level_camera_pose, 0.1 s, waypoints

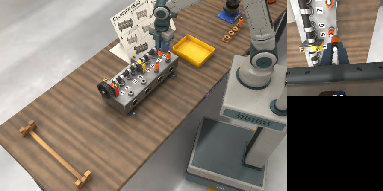R 82 1020 1064, 1 100 0, 79 -1 -61, 11. Base. Camera 1312, 0 80 61, 100 0 0
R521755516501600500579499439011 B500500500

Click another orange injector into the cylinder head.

R507759503500600499579500439007
